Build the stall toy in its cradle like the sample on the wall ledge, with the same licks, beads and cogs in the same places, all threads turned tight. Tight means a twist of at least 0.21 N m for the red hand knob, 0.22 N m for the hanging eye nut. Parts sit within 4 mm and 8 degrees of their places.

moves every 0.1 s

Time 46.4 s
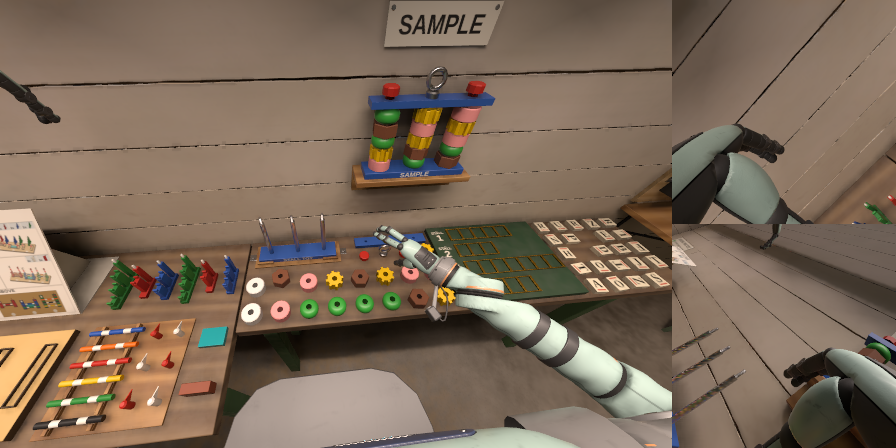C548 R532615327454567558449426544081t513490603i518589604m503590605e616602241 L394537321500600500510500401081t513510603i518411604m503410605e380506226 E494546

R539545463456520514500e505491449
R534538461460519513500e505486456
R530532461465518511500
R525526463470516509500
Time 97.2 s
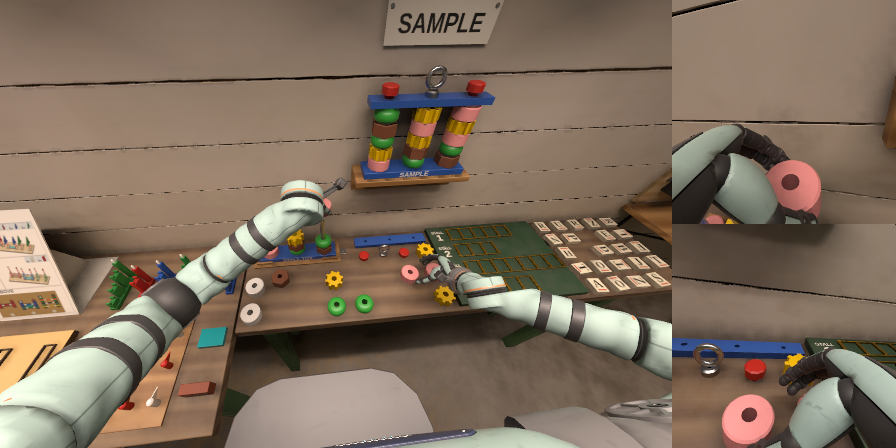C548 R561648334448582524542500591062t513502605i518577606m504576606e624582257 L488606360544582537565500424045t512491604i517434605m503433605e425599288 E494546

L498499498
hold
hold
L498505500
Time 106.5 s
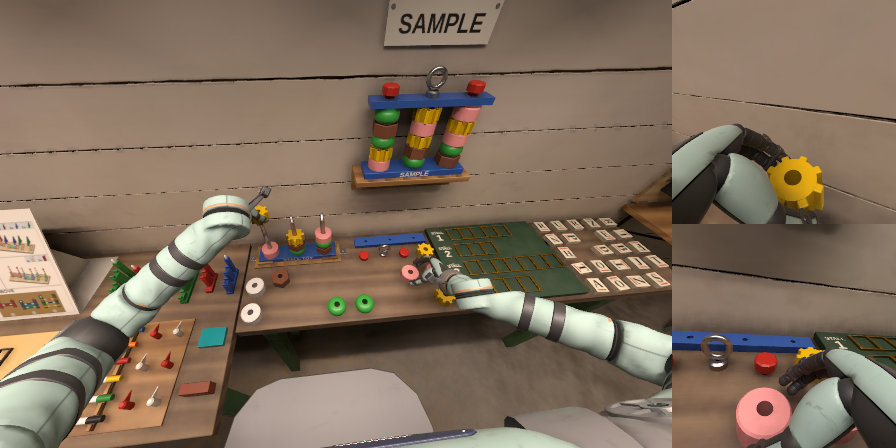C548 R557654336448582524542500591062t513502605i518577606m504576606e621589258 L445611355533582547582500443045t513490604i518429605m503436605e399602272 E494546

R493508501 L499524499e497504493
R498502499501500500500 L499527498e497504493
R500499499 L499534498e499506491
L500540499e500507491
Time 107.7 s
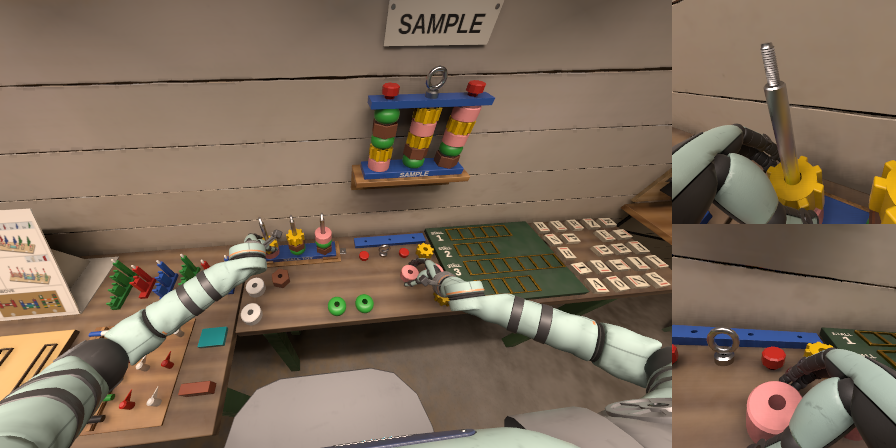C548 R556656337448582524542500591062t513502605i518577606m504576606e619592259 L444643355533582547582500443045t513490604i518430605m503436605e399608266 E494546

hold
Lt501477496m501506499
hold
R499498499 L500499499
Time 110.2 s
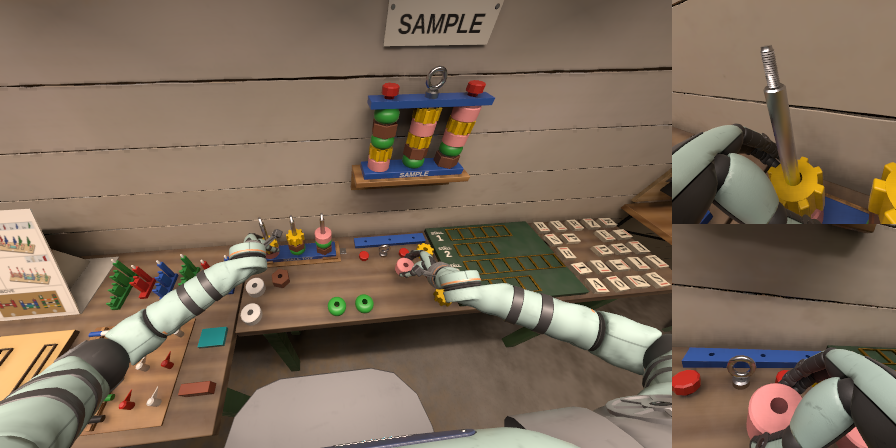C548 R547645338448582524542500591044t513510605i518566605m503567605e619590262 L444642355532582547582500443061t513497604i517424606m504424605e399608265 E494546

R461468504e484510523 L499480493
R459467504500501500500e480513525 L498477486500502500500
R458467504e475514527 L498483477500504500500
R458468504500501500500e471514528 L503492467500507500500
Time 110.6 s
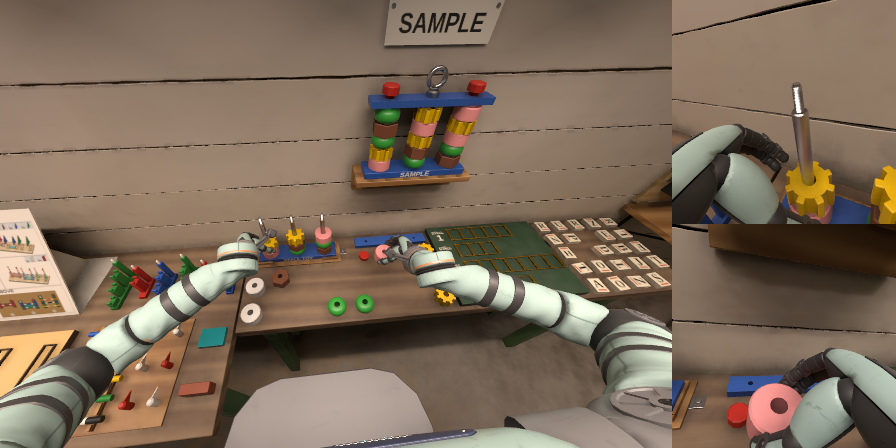C548 R530631340449582525544500590044t513510605i518566605m503567605e610596273 L444635347534582546580500440061t513497605i517424606m504424605e396607262 E494546

R459468504e467513529 L513498458500510500500
R459469504500501500500e463511530 L524504457500511500500
R458469505e459510530 L535508462500510500500
R458470506501501500500e456507529 L543510468500510499500
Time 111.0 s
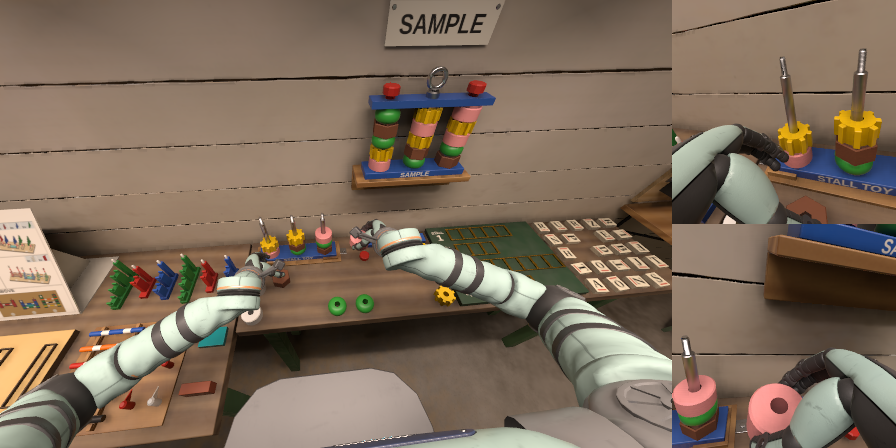C548 R512618343449582526545500589044t513510605i518566605m503567605e594601286 L457637330541582540570500428061t513497605i517424606m504424605e394611254 E494546

R459472507e454503527 L545512471500510500500e518514496
R458474509500501501500e452500525 L546512471500509500500e520514498
R456476510500502501500e450496523 L546511471500509499500e523514498
R455480511e451493521 L545511472500509499500e524514498
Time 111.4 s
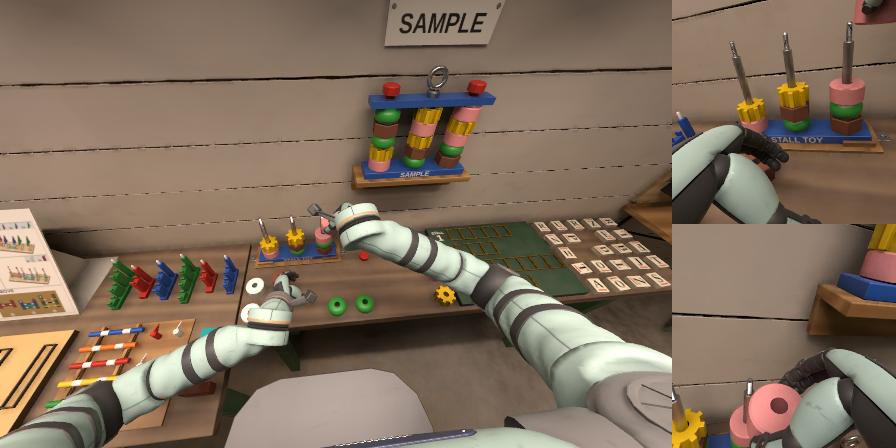C548 R492608347449582527547500588044t513510605i518566605m503567605e573601297 L477643317546582534559500419061t513497605i517424606m504424605e403617252 E494546

R454485513501501500500e452489518 L544511474500508500500e525512500
R454491515e455486515 L539509478500507500500
R457496517500501500500e459483512 L530506484500506500500
R464498516e466485509 L519504490499504500500
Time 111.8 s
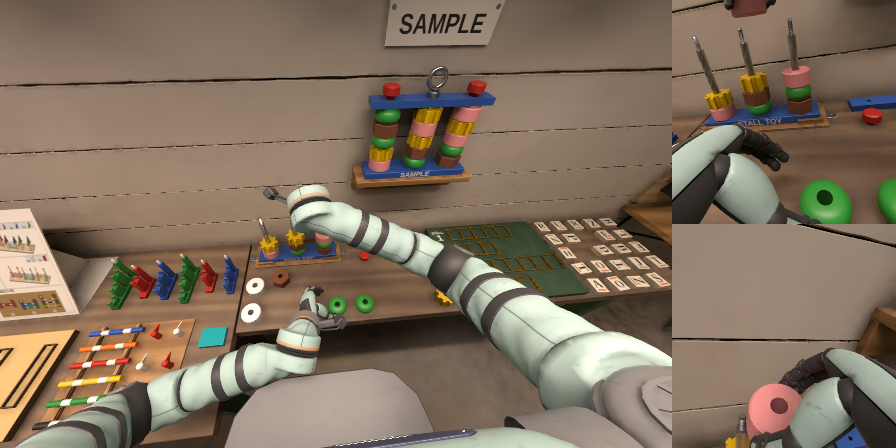C548 R473605355450582527549500587044t513510605i518566605m503567605e553595304 L492647309549582530551501414061t513497605i517424606m504424605e413622252 E494546

R474500512501501501500e476488506
R485500507t500523495
R495499502
hold
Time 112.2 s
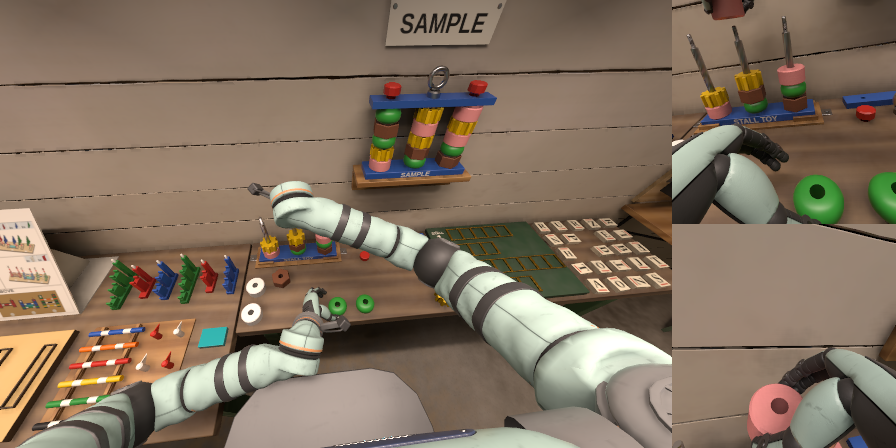C548 R467606357450582528549500587044t511510604i518566605m503567605e546592305 L493647309549582529551500414061t513497605i517424606m504424605e414622252 E494546

hold
hold
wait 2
Rt503523496 L501499499
R502498499
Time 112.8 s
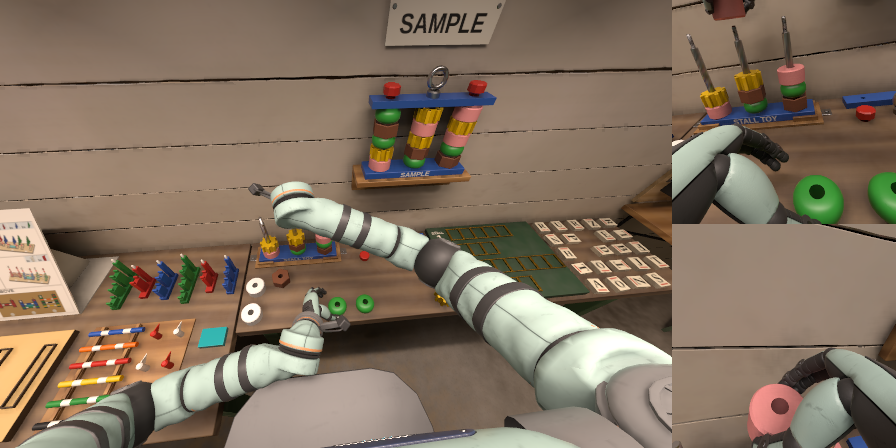C548 R467606357450582528549500587044t511510604i518566605m503567605e546592305 L493648309549582529551500414061t513497605i517424606m504424605e414622252 E494546

hold
R501498499 L501499499
hold
R500499499 L502500500
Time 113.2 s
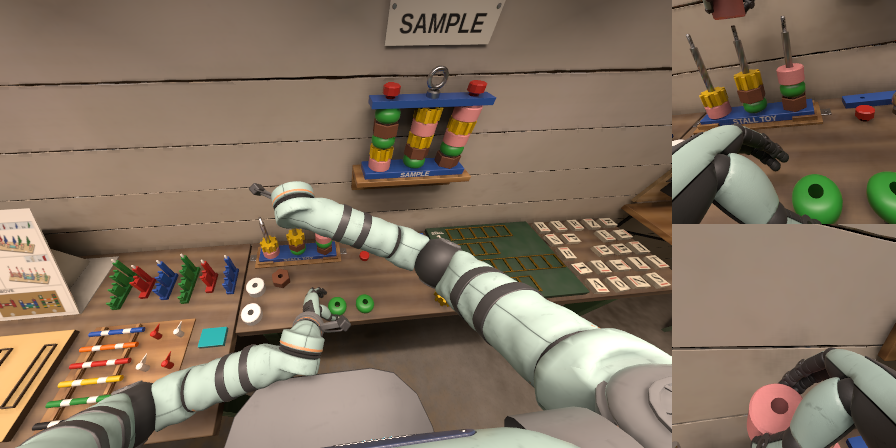C548 R467606358450582528549500587044t512510604i518566605m503567605e546592305 L494648309549582529551500414061t513497605i517424606m504424605e414622252 E494546

R500500500499500498500 L506508502
R500503501498500497500 L510516505
R500510501499500498500 L512517506
R501517500500500499500 L510515505
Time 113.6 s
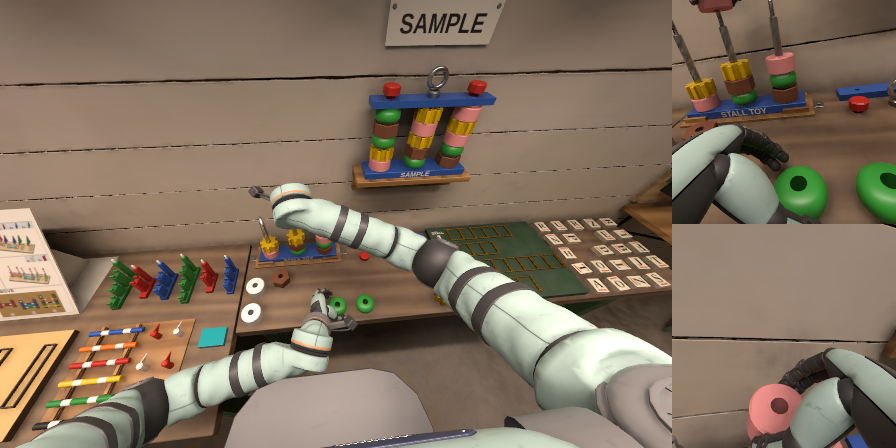C548 R467610358452584527549500587044t512510604i518566605m503567605e545592305 L498654311549582529551500414061t513497605i517424606m504424605e418623253 E494546

R501520499 L506508502
R501522498
R500528498e503505497
R500530499e503505497
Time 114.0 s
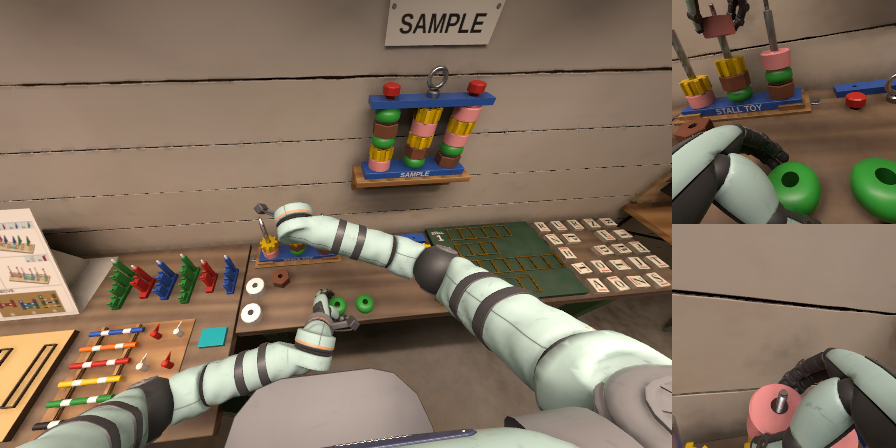C548 R467622358453584527549500587044t512510604i518566605m503567605e546595303 L499656312549582529551500414061t513497605i517424606m504424605e419623254 E494546

R501526499e502505496
R501519499
R501509499 L501499499
hold
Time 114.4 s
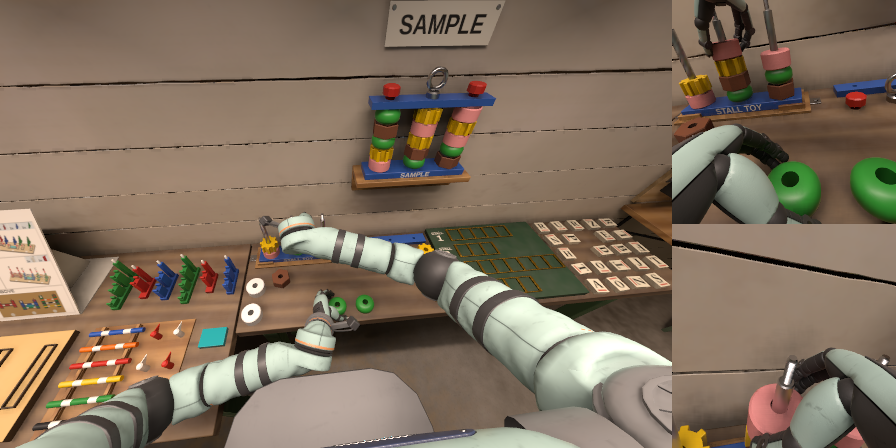C548 R467629358453584527549500587044t512510604i518566605m503567605e547597302 L499656312549582529551500414061t513497605i517424606m504424605e419623254 E494546

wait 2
Rt501518498i500489499m501493499 Lt500497500i500501500m500503500
Rt500506500i500496500m500498500 Lt500495500i500503500m500505500
Rt500499500i500501500m500501500 Li500503500m500505500
Rt500499500i500501500 Lt499495500i500503500m500505500
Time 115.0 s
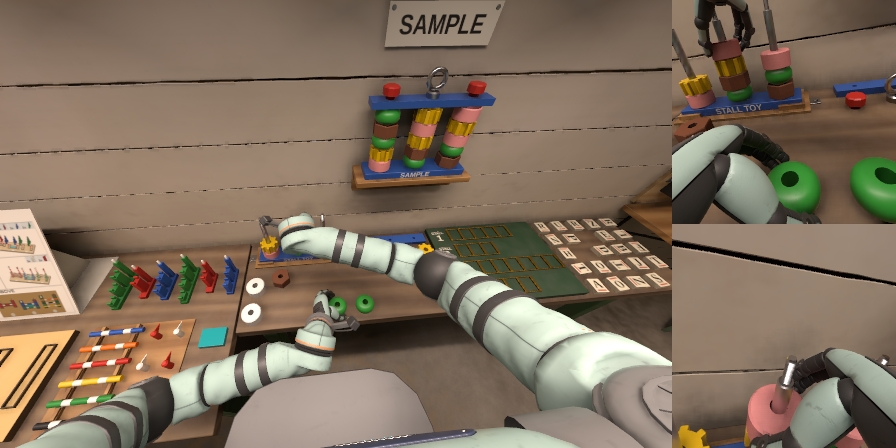C548 R467629358453584527549500587047t512508604i518567606m503568605e547597302 L499656312549582529551500414054t513494605i517426606m504428605e419623254 E494546

Rt500499500i500502500m500502500 Lt499495500i500504500m500505500
Rt500498500i500502500m500502500 Lm500505500
Rt500495500i500506500m500506500 Lt500501500i500504500m499500500
Rt501493500i500509500m500508500 Li500504500
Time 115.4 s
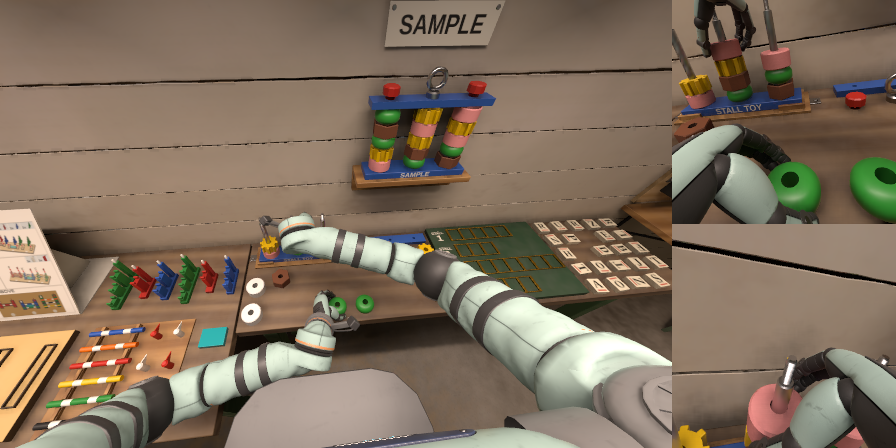C548 R467629358453584527549500587055t512504604i518572606m503572605e547597302 L499656312549582529551500414049t513492605i517430606m503431606e419623254 E494546

Rt501495500 Li500504500m500499500
Rt500498500 Lt500499500i501500500m500501500
Lt501490499i500504499m501504499
Rt500501500 Lt501481498i500509499m500506499
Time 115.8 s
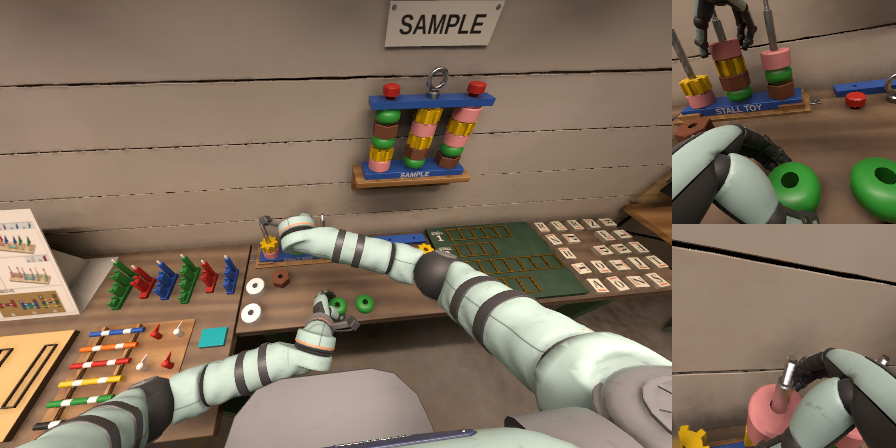C548 R467629358453584527549500587064t512501604i518577606m503577605e547597302 L499656312549582529551500414046t513491604i518432605m503432605e419623254 E494546

Lt501477496i499513498m500508498
hold
R500498499 Lt501478496i500515498m501510498
R500497499
R501495498
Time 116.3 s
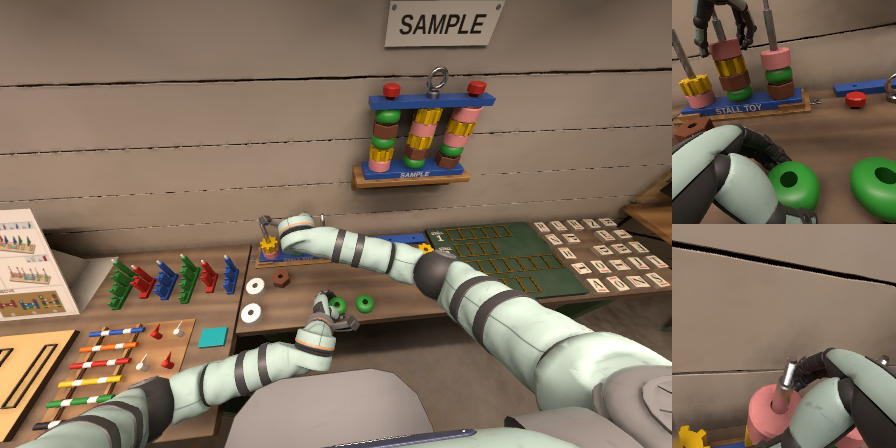C548 R467629358453584527549500587063t513501604i518577606m503577605e547597302 L499656312549582529551500414044t513489604i518433605m503432605e419623254 E494546

R503486496
R506477494 L500496500
R513479496500499500500 L498487501e497498504
R523486499500498500500e523498504 L495476503e496498505
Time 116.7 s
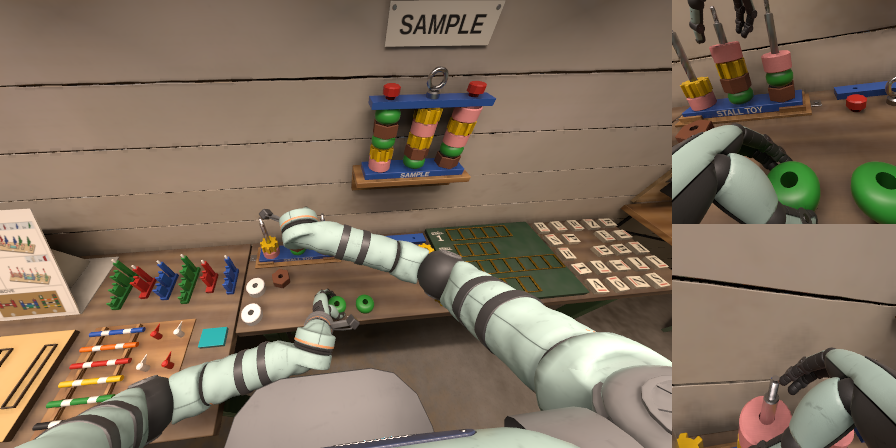C548 R470622357452584527549500587063t513501604i518577606m503577605e550597302 L498654312549582529551500414044t512489604i519433605m504432605e419623254 E494546

R536493504500497500500e538498503 L487468510501499500500e492496505
R546498507500495500500e548498499 L479465518501497500500e488493508
R552502507500494501500e554496495 L475463522500497500500e486491510
R553506505500494501500e555494491 L472463523500497500500t503477496e486490511
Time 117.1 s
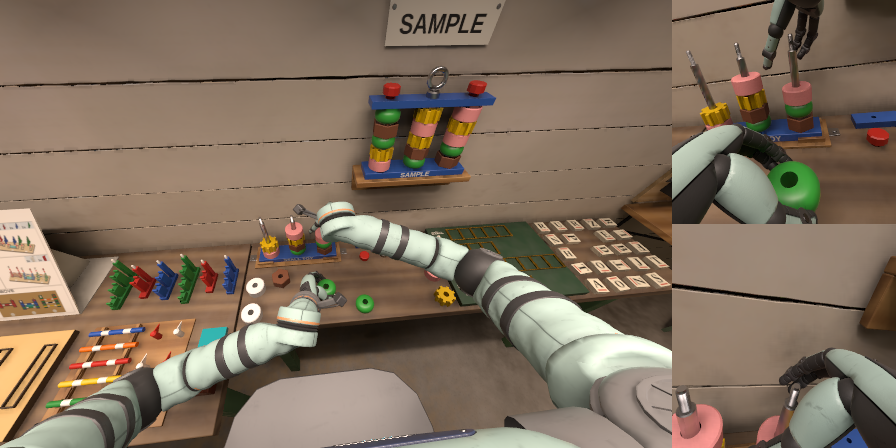C548 R488621359450583524543500590063t513501604i518577606m503577605e569596302 L490640319549582530553500415044t512489604i519433605m504432605e414620257 E494546

R553510503500494500500e553493487 L471463523500497500500e486489511
R552513501500495500500e550492484 L471463523501497500500e487488512
R551515500500494500500 L470463523501497500500e487487514
R550517499500494500500 L470464523500497500500e487485515
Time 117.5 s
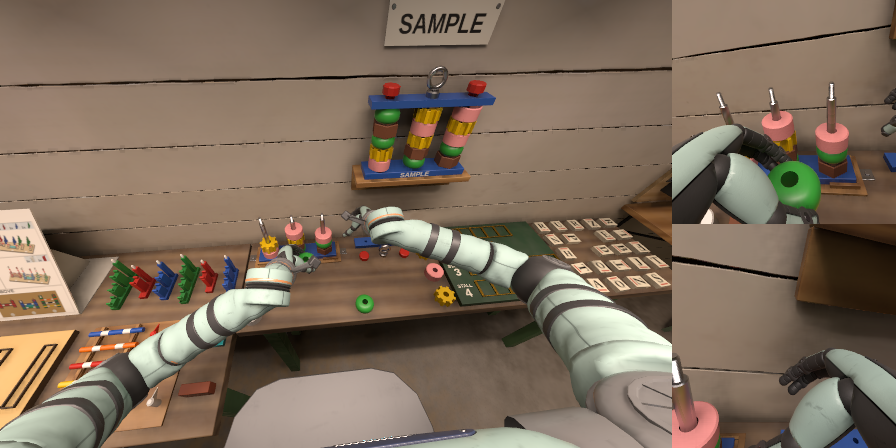C548 R511627360448583519534500594063t513501604i518577606m503577605e592592295 L476624330548582533557500418044t514489605i519433605m504432605e407614263 E494546

R550517498500494501500 L469465524500497500500
R550516498500494501500 L468467525501497500500
R551515498500494500500 L466470526501496500500
R552513498500494500500 L464475528500496501500
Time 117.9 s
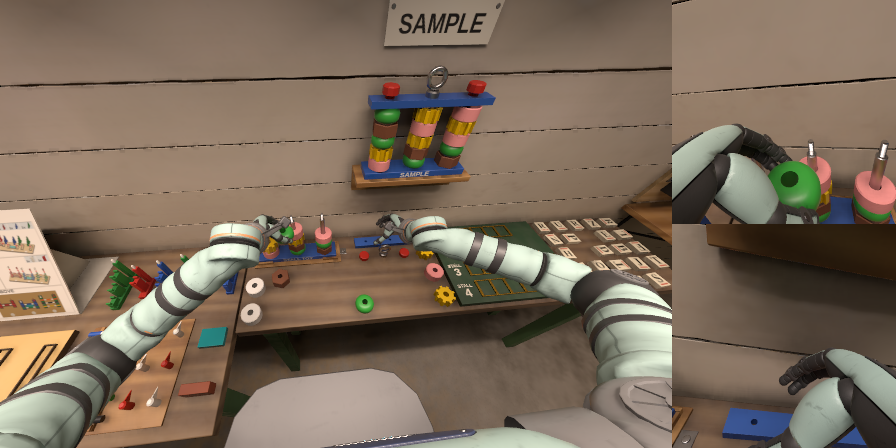C548 R534635360446583514525500597063t513501604i518577606m503577605e608586284 L462610341546582535560500420044t514489605i519433605m504433605e401607268 E494546

R551511498500494501500e525475484 L463484528500497501500e482480508
R551511499500494501500e521473488 L464492527501497500500e482483504
R551511499500494500500e516472492 L470497522501497500500e488489501
R550510498500494500500 L479500515e493493500
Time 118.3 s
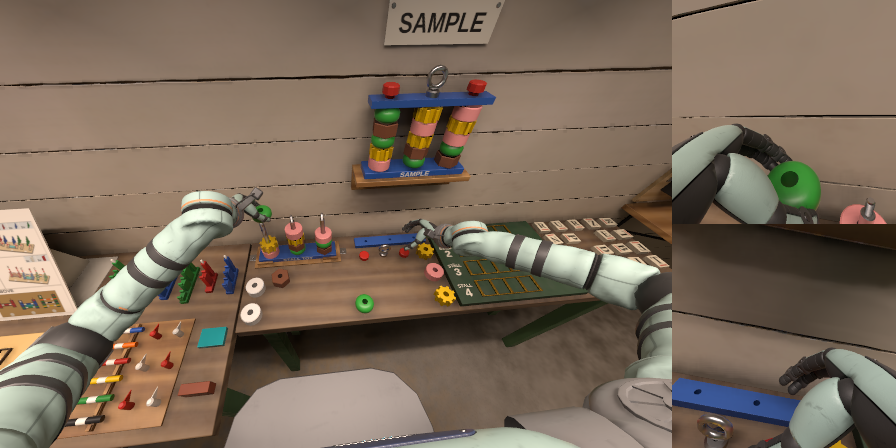C548 R556640359444582509516500599063t513501604i518577606m503577605e618575278 L447606353544582537564500423044t514489605i519433605m504433605e394600270 E494546

R547510497500495501500 L489499507500499500500
R544511497500495501500
R537508498500496500500 L499499498501499500500
R529505499500497499500e493481513
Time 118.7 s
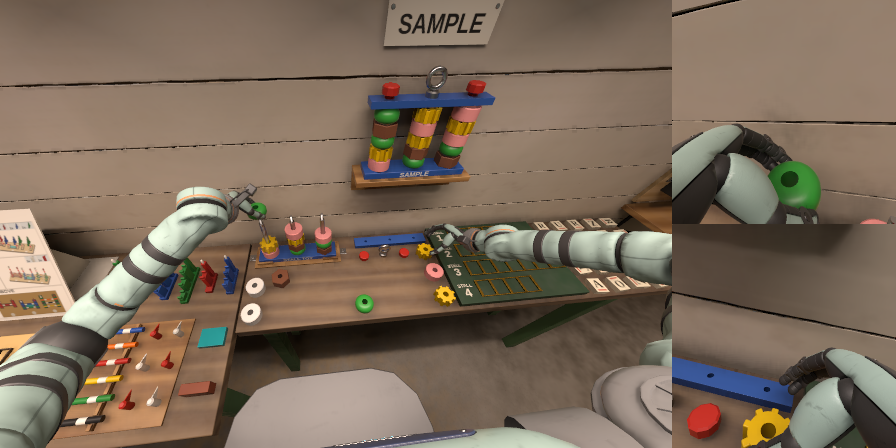C548 R576645359443582506509500600063t513501604i518577606m503577605e617560284 L445606355544582537565500424044t514489605i519433605m504433605e393599270 E494546

R515503497e496495507 L500499499
hold
R500500497
R499499498 L499498498
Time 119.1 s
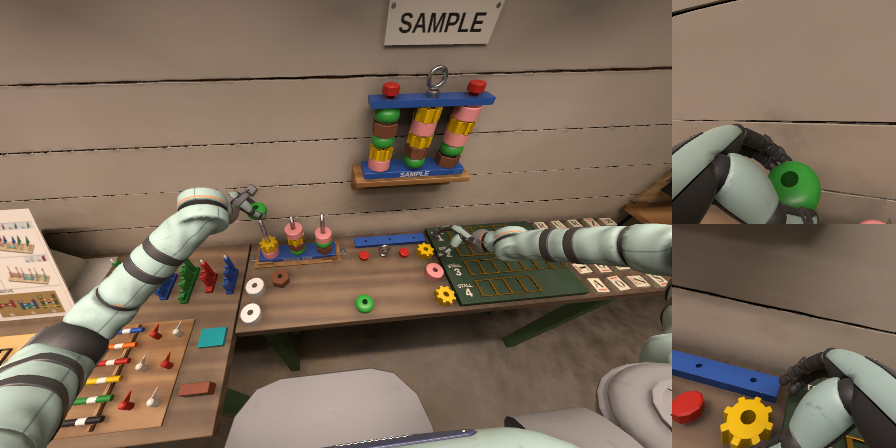C548 R580646358443582504508500600063t513501604i518577606m503577605e617558285 L445606355544582538565500424044t514489605i519433605m504433605e394599270 E494546

hold
Lt500477496i498514498
hold
R497498498
L499499498
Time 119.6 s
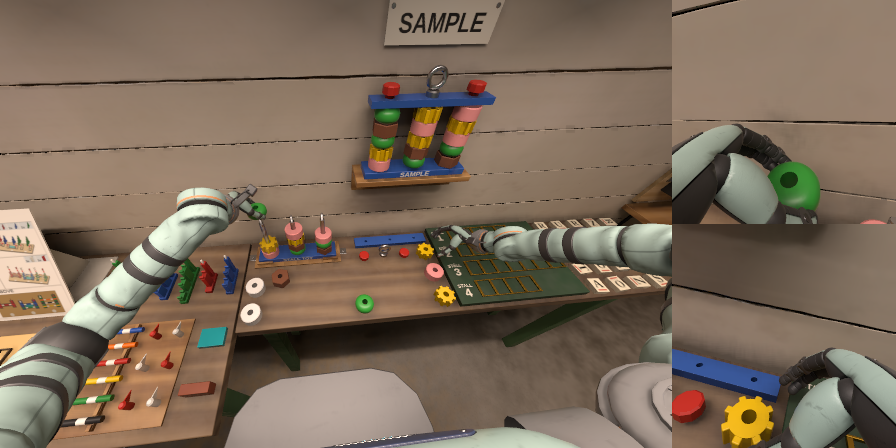C548 R579646358443582504507500600063t513501604i518577606m503577605e617558285 L445606355544582538565500424044t513489605i517433605m504432605e394599270 E494546

hold
hold
R493508499 L499500500498500500500
R487517500 L499502500496500500500
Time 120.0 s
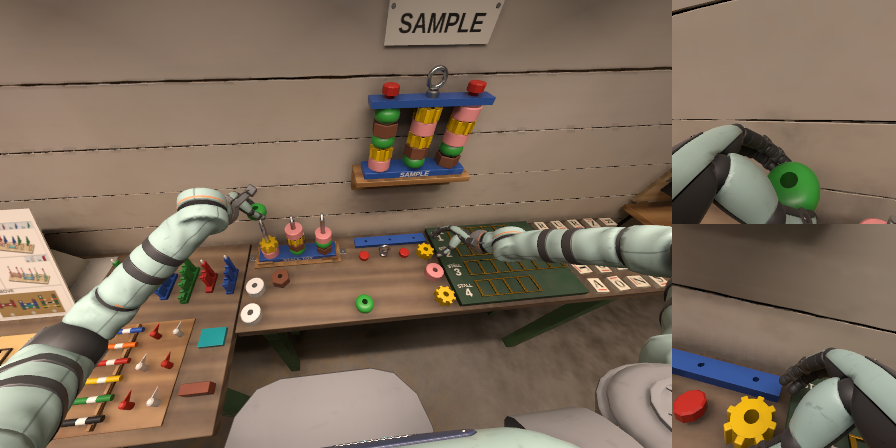C548 R578648358443582504507500600063t513501604i518577606m503577605e617560285 L445606355544582537565499424044t513489605i517433605m503432605e394599270 E494546

R486518500500501500500 L499508500497500500500
R488514499 L499515500
R493508498 L500519498
L500521498
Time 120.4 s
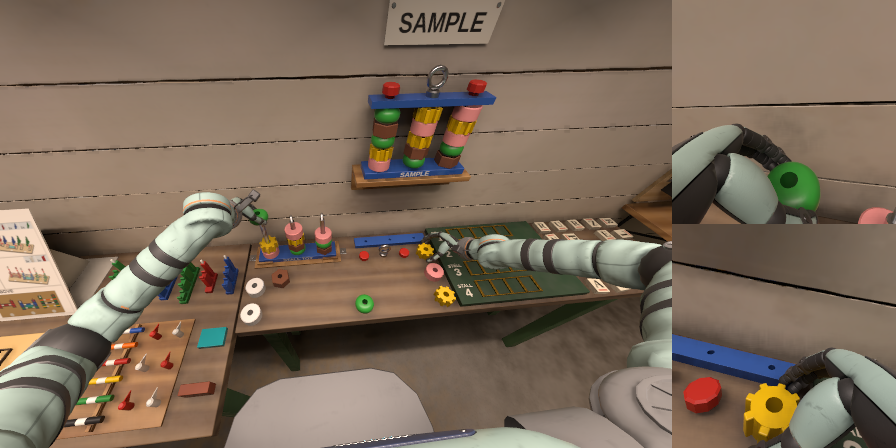C548 R574655358443582504508500600063t513501604i518577606m503577605e615568284 L445613355544583534565497424044t513489605i517433605m503432605e394601269 E494546

L499526498
L499532498
L499535499e502508491
L499535499e502507492
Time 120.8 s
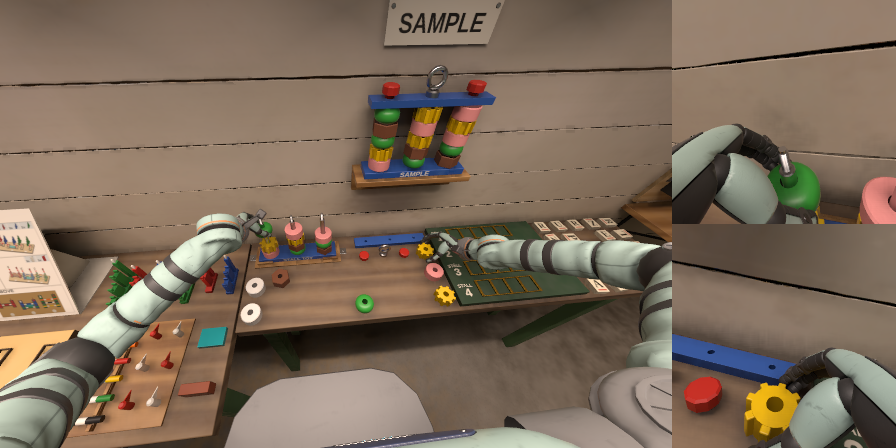C548 R574655358443582505508500600063t513501604i518577606m503577605e615568285 L445627355544583534565497424044t513489605i517433605m503432605e395605265 E494546

L499528499
L499519498
R499498499 L499508498
L500501499
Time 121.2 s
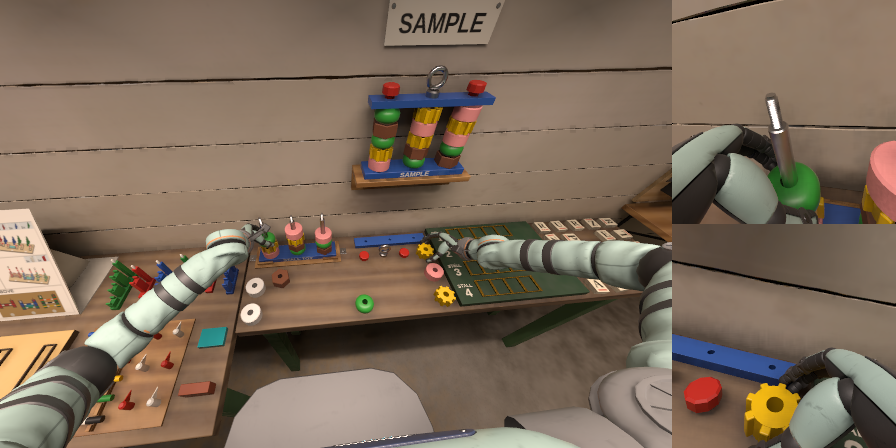C548 R574655358443582505508500600063t513501604i518577606m503577605e615568285 L445636355544583534565497424044t513489605i517433605m503432605e396608262 E494546

hold
L499499499
Rt500503500i500498500m500497500 Lt501482497i500511498m500507499
Rt500505500i500496500m500495500 Lt500494500i500504500m500502500
Rt500505500i500496500m500495500 Lt500501500i500499500m500499500
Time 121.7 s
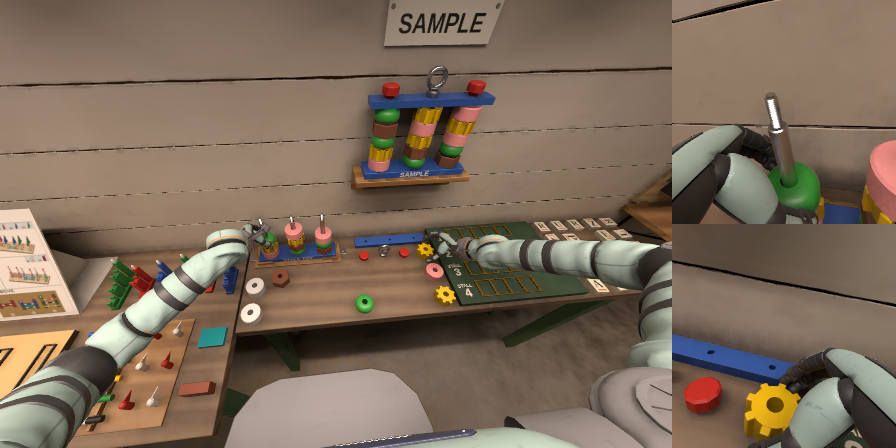C548 R574655358443582505508500600059t513504604i518575606m503575605e615568285 L445636355544583535565497424045t513490605i518433605m503432605e396608262 E494546

Rt500505500i500496500m500495500 Lt500501500i500499500m500499500
Rt500505500i500496500m500495500 Lt500501500i499498500m500498500
Rt500505500i500496500m500495500 Lt500502500i499498500m500497500
Rt500499500i500501500m500495500 Lt500505500i500494500m500494500
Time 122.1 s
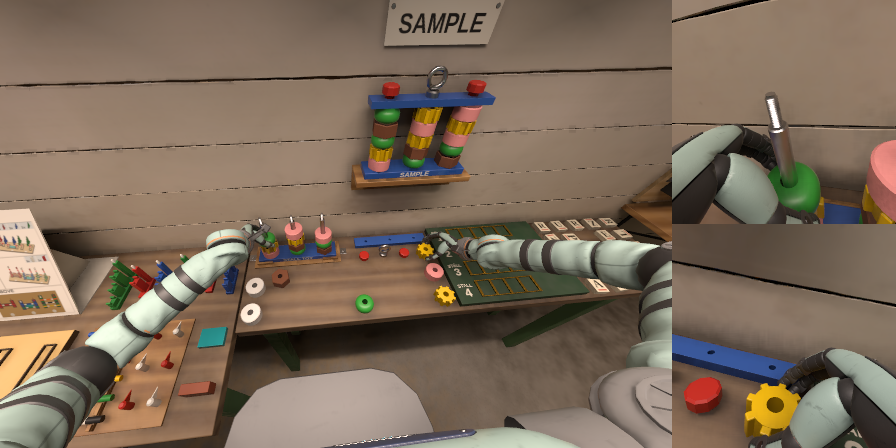C548 R573655358443582505508500600050t513508604i518572605m503569605e615568285 L445636355544583534565497424050t513493605i517430605m503430605e396608262 E494546

Rt500499500i500501500m500498500 Lt500505500
Rt500509500i500495500 Lt500503500
Rt501519498i499489499m500496499
R499497498t502524496i499486498m500493498 L499497498
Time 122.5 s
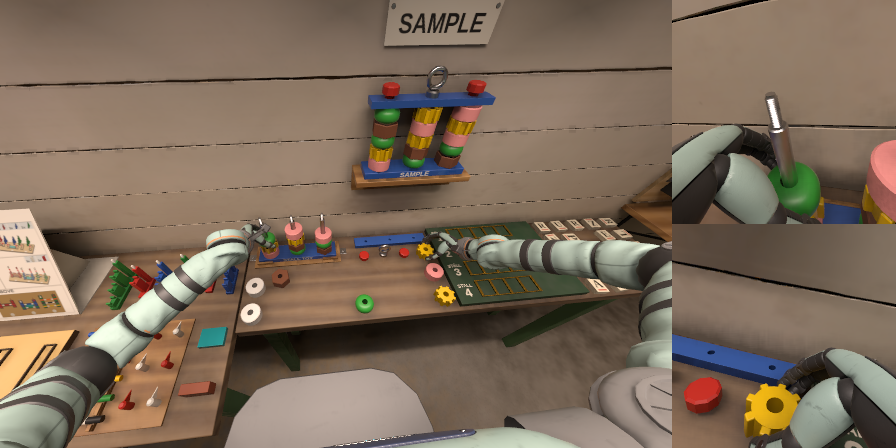C548 R574655358443582505508500600048t512509605i518571605m503568606e615568285 L445636355544583534565497424059t513497605i517425605m503425605e396608262 E494546

R496487497m500492498 L498487496
R490477494500502500500t502523496i500485499m500490498 L497478493
R482477489500504500500 L496480489
R477480486500505501500 L495487487500499500500
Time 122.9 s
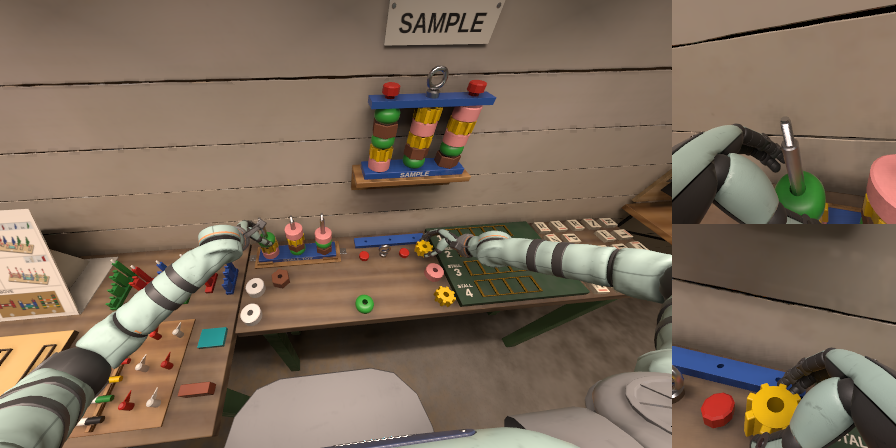C548 R569648356443582506511501599047t513510605i518571606m503568606e620570277 L444630353544583535565497424059t513497605i518425605m503425605e394607261 E494546

R476480486501506501500 L495490486
R469477485501507500500e501524480 L496495478501498500500e492501486
R460474483501509500500e497524486 L496501467501496500500
R454471482501511500500 L502512464501495500500
